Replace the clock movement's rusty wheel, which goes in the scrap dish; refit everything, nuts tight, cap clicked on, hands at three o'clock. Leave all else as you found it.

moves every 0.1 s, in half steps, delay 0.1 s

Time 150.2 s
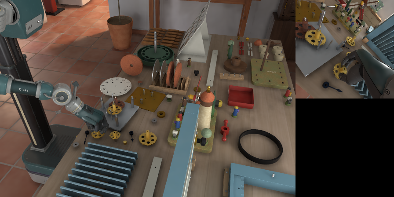C538 R447691442500600501600501494025t515527624i524567625m506567626r490541566l478539559e347610429

R503442513
R508434525
R519432552e516486500
R530432577e534488502
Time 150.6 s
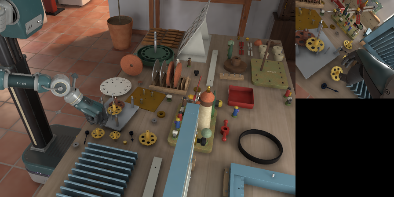C538 R450677447500600500600500493025t515527624i524567625m506567626r490541566l478539559e347607428

R538430593e547492505
R540430597e561498511
R540434600498500499500e570496516
R536452594
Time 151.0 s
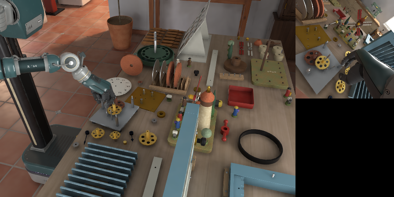C538 R458662467500600500600500494025t515527624i524567625m506567626r490541566l478539559e360606430

R523510563
R510568529
R499580507
R497562500500500500500
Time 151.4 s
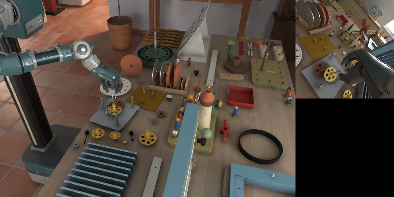C538 R462671476500600500600500494025t515527624i524567625m506567626r490541566l478539559e367611433

R497542500
R497528503
R499514504
hold
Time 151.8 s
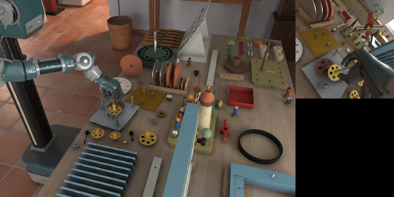C538 R462677476500600500600500493025t515527624i524567625m506567626r490541566l478539559e367614434

R499500502
hold
hold
hold
R499514502
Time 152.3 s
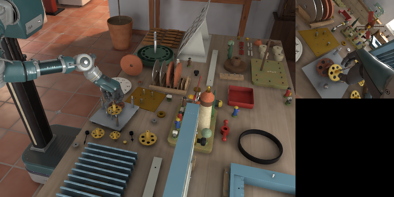C538 R462678476500600500600500493025t515527624i524567625m506567626r490541566l478539559e367614434

R499528502t500503500i500497500m500496500
R499534502t500505500i500495500m500494500
R499530502500502500500t500505500i500495500m500494500
R497518503t500505500i499495500m500494500
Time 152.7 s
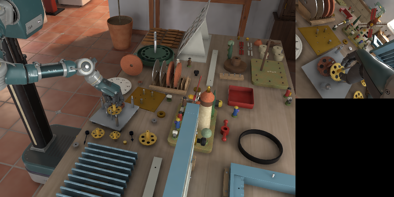C538 R462684475500600500600500493016t515531625i524562625m506562626r490541566l478539559e367617435

Rt500505500i499495500m500494500
R500498503t500505500i500495500m500494500
Rt500505500i500495500m500494500e503494500
Rt500500499i500494500m500499499
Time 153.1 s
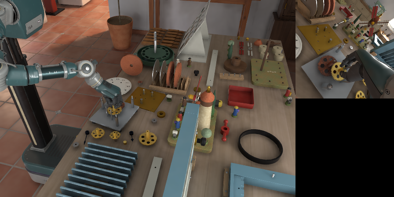C538 R462685476500600500600500493007t515535625i524557626m506556627r490541566l478539559e368617435

Rt500503499i500499500m500497499
Rt500508498i499498499m500495498r500500499l501500499
Rt501511497i499498498m500495498r500500497l501500497
hold
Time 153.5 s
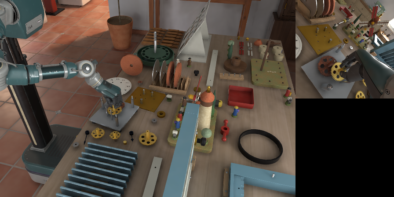C538 R462685476500600500600500493005t515535625i524556625m507556626r490540564l479539558e368616435

Rr500500497l501500497
Ri499496499m499495498r500500497l501500497
Rr500500497
hold
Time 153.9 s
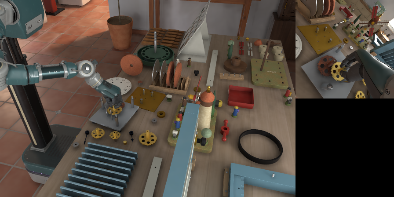C538 R462685476500600500600500493005t515536625i524556626m506556626r490540561l480539555e368616435

R499496502t500508498r500500497l500501499
R499480502
R497460503
R499440504r499501499l500501499
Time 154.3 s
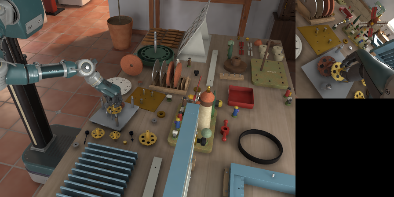C538 R462680476500600500600500493005t515536625i524556626m506555626r491540559l479540553e367615434

R500426503
R499420504
R499418504t500509497r500501499l500501499e498464493
R500416503t500511496m500495497
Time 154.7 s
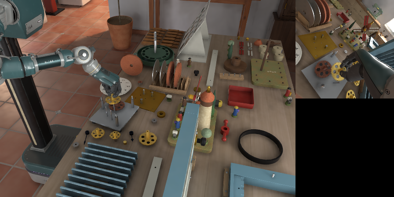C538 R462665476500600500600500493005t515536625i524556626m506555626r490541558l478541552e367609433

R500418503i499496498m500494497r500501499
R504420501t500512496i499495498r500501499
R514424496t500511497l500500499
R540438483r500501499
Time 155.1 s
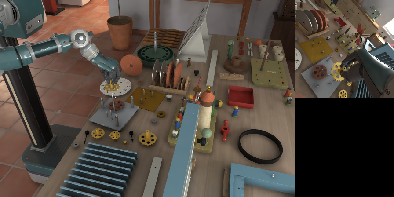C538 R463648475500600500600500493004t515536624i524556625m506555626r490542557l478541552e368603433

R565458471
R590484460e555494524
R599508455e564500532
R587540460e560516534
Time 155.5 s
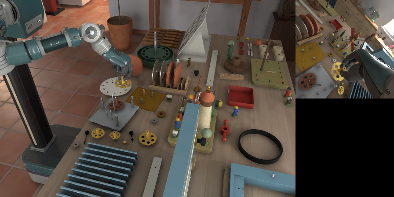C538 R481644466499600500600501493005t515536625i524556625m506555626r490543556l478541551e380601438

R567570469e547530531
R535594482e526540522
R511606493e511546514
R500610500e507550514
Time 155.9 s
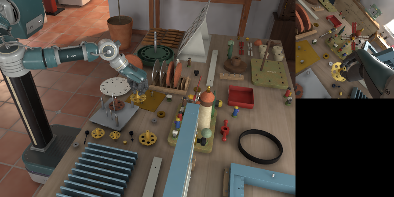C538 R491663462499600500600501493004t515536625i524556625m506555626r490543556l478541551e386609443

R499608502e506548515
R497598503e507544516
R497582503e507538516
R496558502e505526512
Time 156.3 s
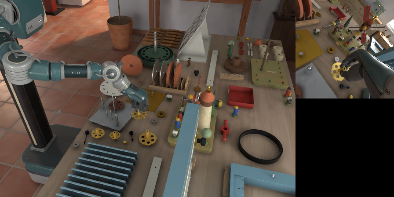C538 R491686461499600500600501493005t515536625i524556625m506555626r490543556l478541551e387618446

R497536503
R497524503
R497520503t500508498i499496499m500495498
R497512503t500503499i500499499m500498499
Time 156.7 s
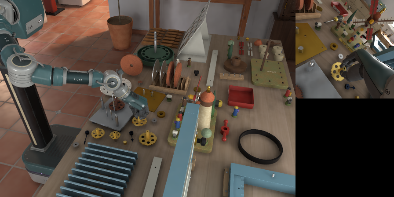C538 R491691462500600500600500493005t515536625i524556625m507555626r490543556l478541551e388621447

Rt500499500i500501500m500501500
Rt500499500i500502500
Rt500499500i500502500m500502500
Rt500498500i500503500m500503500
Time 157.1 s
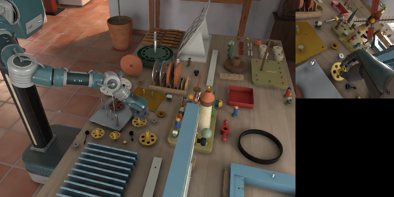C538 R491691462500600500600500493009t515534625i524558625m506557626r490543556l478541551e388621447

Rt500495499i500505500m500508499r500499501l500499501
Rt500492499i500508500m500510499r500498504l501498503
Rt500494500m500507500r500499503l501498505
Rt500497500m500503500r500499506
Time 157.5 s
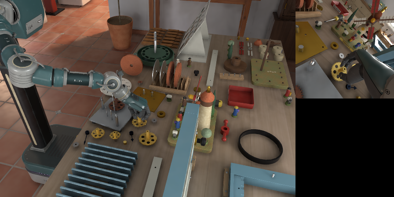C538 R491692462500600500600500493024t515527624i524565625m506566625r490541559l479539554e388621447

Rr500499505
R499498502r500499505l500500502
Rr500500502
Rr500500502l500500502
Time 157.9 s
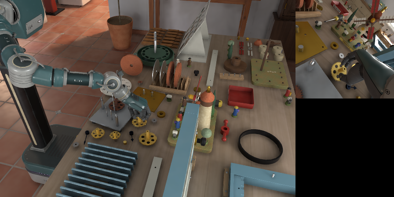C538 R491692462500600500600500493025t515527624i524567625m506567625r490540565l478539558e388621447

hold
R497494503l501500502
R497478503
R499460502
R497442503
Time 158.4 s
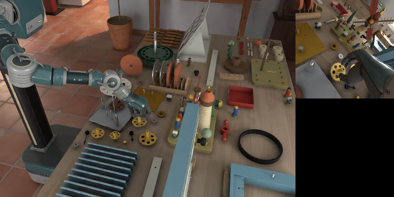C538 R491687462500600500600500493025t515527624i524567625m506567625r490540566l479539559e387619446

R497430503
R494426508500496500500
R489428514500490500500
R478432521500482500500e484468482
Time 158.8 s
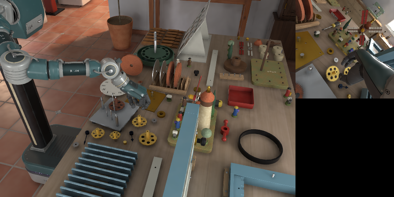C538 R490673463500600500600500496025t515527624i524567625m506567625r490540566l479539559e385614443

R466438532500474500500
R443454551500456500500
R423468569500440500500
R413482578500430500500
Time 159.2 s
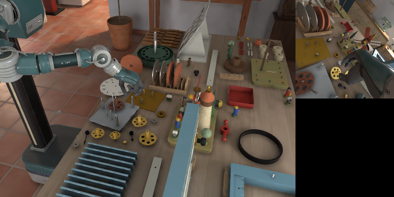C538 R479662473501600499596500527025t515527624i524567625m506567625r490540566l479539559e377609438

R411500580502428501500
R430524564502444501500
R455544543502464501500
R475560524502480501500e497522503
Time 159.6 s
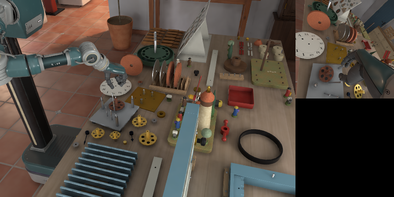C538 R463668486501600500576500565025t515527624i524567625m506567625r490540566l479539559e371612435

R490564510e503520505
R497552503
R499536502
R499518502
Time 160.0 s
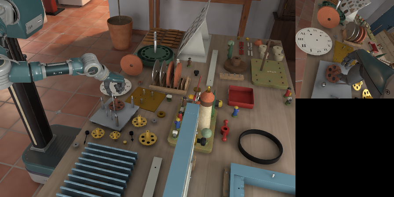C538 R463678486500600500575500566025t515527624i524567625m506567625r490540566l479539559e372615436

hold
hold
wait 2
R499512504499500502500
R498528506t500503500i500498500m500497500
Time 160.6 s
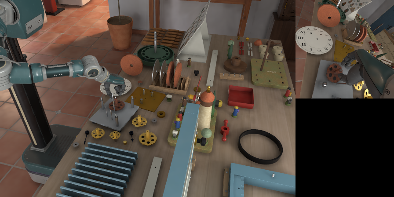C538 R463679486500600500575500566025t515527624i524567625m506567625r490540566l479539559e372616437

R498534506t500505500i500496500m500495500
R497530503i500496500m500495500
R497518503t500504500i500495500m500495500
Rt500504500i500495500m500495500
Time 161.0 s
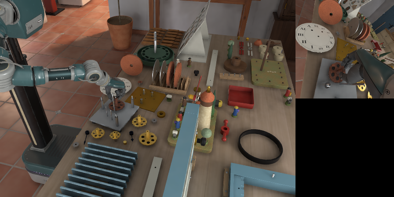C538 R463685487500600500575500566016t515531624i524563625m506562625r490540566l479539559e373619438

Rt500504500i500495500m500495500
Rt500504500i500495500m500495500
Rt500499500i500495500m500497500
Ri500495500m500500499
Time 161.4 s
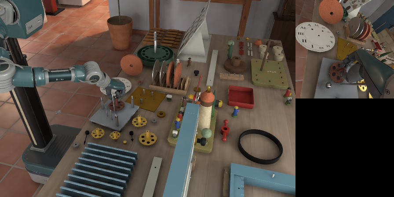C538 R463685487500600500575500566008t515534625i524556626m507557626r490540566l479539559e373619438

Ri500495500
Rt500506499i499499499m500496499
Rt500510498i499498499m499494499r500500497l500500498
Rt500508498m499495499
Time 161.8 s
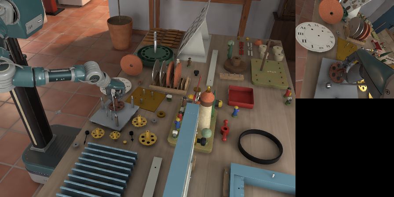C538 R463686487500600500575500566006t515534625i524554626m507556625r490540566l479539559e373619438

Rt501508498i499497499r500500497l500500497
Ri499496498m500496498r500500497
Rt500507498r500500497l501501498
R499496502i499497499r500500497l501501498
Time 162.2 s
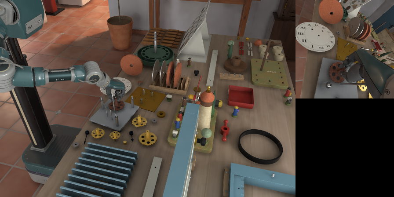C538 R463686487500600500575500566005t515535625i524554625m506555626r490540562l479539556e373619438

R499482502
R499464502i499497499r500501498l500500498
R499442504t500508498i499496498m500495498
R499426504t500507498r499501498l500501498
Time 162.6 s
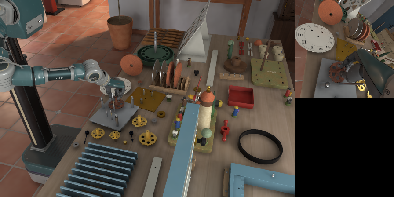C538 R463681487500600500575500566005t515535624i524554625m506556626r491541559l479540554e372617437

R498420509t500508497e499466492
R500422516t500510497m500494497r500501498e507464495
R502424520l500501499
R500426518
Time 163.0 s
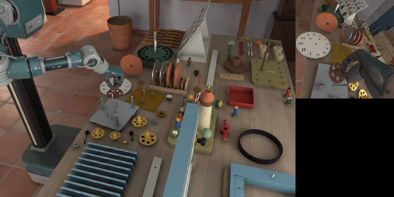C538 R463664488500600499575500566005t515535624i524554625m506556626r490542557l479541552e373610435

R498424506r499501499
R498424490
R497440485
R498458490
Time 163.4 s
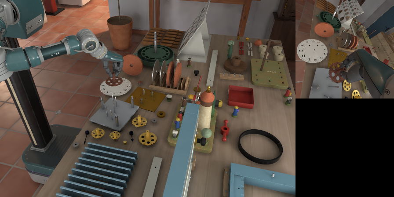C538 R463647488500600499575500566005t515535624i524554625m507555626r490543556l478542551e373605435

R498478496
hold
hold
hold
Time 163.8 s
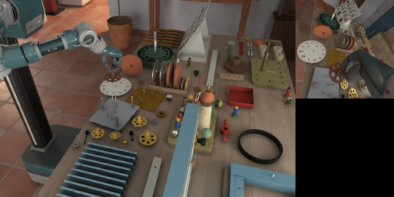C538 R463645487500600499575501566005t515535624i524554625m507555626r490543556l478542551e372604435

B501501500
B505503500
B512507500
Ri499497499m499493496r500501499 B518511500
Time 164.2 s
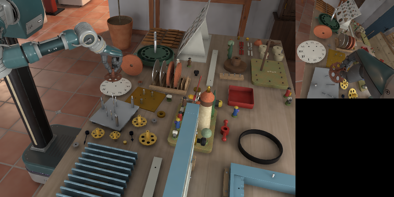C538 R465645487500600499575500566005t515535624i524554625m507555626r490543556l478542551e375604435

B524515500
B529519500
B534522500
B539524500
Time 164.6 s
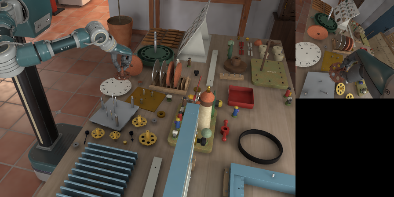C538 R477645491500600499575501566005t515535624i523554625m506555625r490543556l478542551e389604440

B543526500
B546528500
B548530500
B550531500
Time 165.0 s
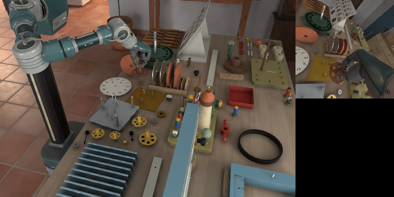C538 R501645499500600499575501566005t515535624i523554625m506555625r490543556l478542551e411604446

Rt499510497i500497499 B552533500
B553533500
B554533500
B553533500
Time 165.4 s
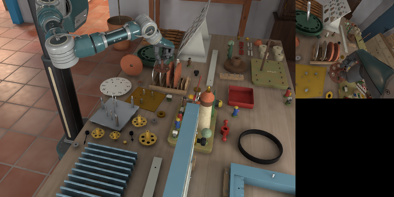C538 R527645507500600499575501566005t515535624i524554625m506555625r490543556l478542551e437604454

B552532500
B549531500
B547529500
B544528499
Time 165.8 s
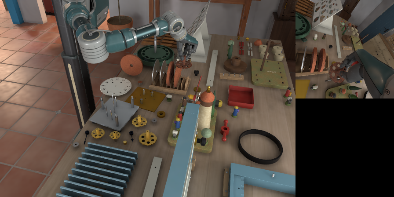C538 R549645513500600499575501566005t515535624i524554625m506555625r490543556l478542551e461604462

B540525499
B536522500
B531519501
B526516500
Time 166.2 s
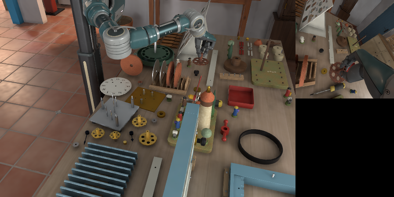C538 R568645519500600499575501566005t515535624i524554625m506555625r490543556l478542551e479604467

B520513500
B514509500
B508505500
hold
